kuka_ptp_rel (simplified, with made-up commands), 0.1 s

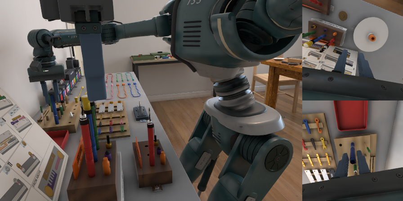R joints 84 35 -86 78 -95 90 -52, 547 -200 130, 0 -1 -100, 100 8 0, 22. L joints 126 74 -107 111 -74 102 -142, 382 356 290, 1 -1 -100, 0 100 -1, 27. Torso joints 392. Base. Camera 378 633 354, -21 -93 -30, -97 24 -5

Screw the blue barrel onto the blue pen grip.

R: PTP_REL {A1 0.07, A2 0.03, A3 -0.11, A4 -0.01, A5 0.18, A6 -0.13, A7 -12.75}
